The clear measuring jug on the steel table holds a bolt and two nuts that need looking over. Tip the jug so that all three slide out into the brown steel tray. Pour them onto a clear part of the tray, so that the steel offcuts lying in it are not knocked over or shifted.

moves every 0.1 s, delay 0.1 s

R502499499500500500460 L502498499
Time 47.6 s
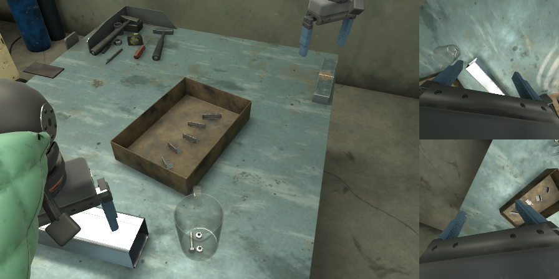C543 R572606443500600500410500457110e698568441 L452607310500600500410500456110e477579189

R495500496499501500460
R485501491498502500460
R473504484497503500460 L501499499
R462506479496504500481
R457508476495505500500e450505496
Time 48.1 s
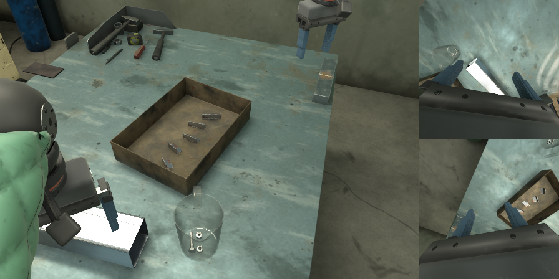C543 R564608438500600496408499460066e692569441 L452607310500600500410500456110e477579189

R456509476495505500500e449505494
R457510475494505500500e449508493
R457512474494505499500
R459513476495505499500
R458514475495505500500
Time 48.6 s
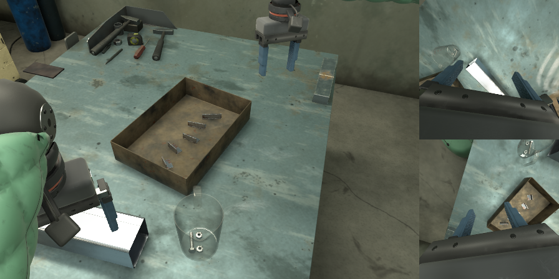C543 R540614426501599486405497469066e668571439 L452607310501600500410500457110e477579189

R459516475495505500500
R459517475495505500500e451515486
R460520474495505499500e452516484
R462522474495505499500e452519483
R464525475495505499500e455524483
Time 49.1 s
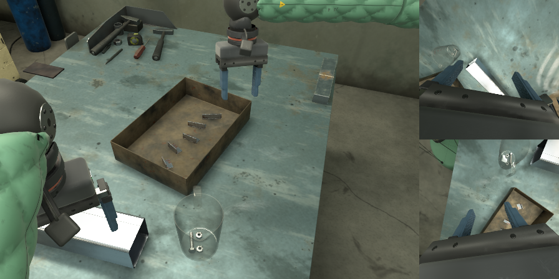C543 R517624413502597477403496478066e646577433 L452607310501600500410500457110e477579189

R466527477494505499500e458526483
R469531477494504499500
R471534476495505499500
R476537477495505499500
R479541478495505499500
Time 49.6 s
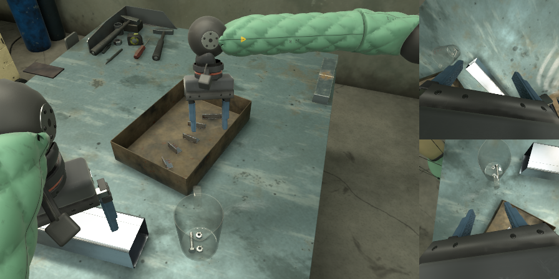C543 R499641401502594467401497487066e627589426 L452607310501600500410500457110e477579189

R485542482495505499500
R490542484495504498500
R496537488496504498500
R499526490497503499500
R501513495e492512494
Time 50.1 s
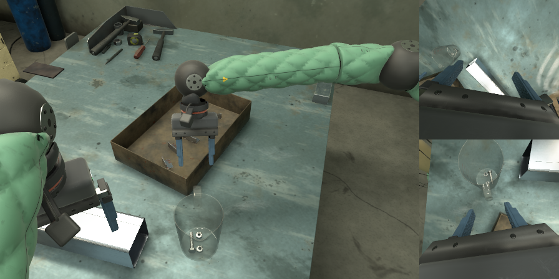C543 R492662393502591459400500495066e619605422 L452607310501600500410500457110e477579189

Re492506494
Le494508506
R502499500
hold
hold
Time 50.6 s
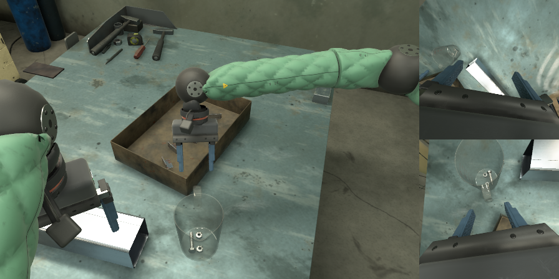C543 R492665392502591458400500496066e619607422 L452607310500600500410500457110e477579189

hold
hold
R503496499
R503496499
hold
hold
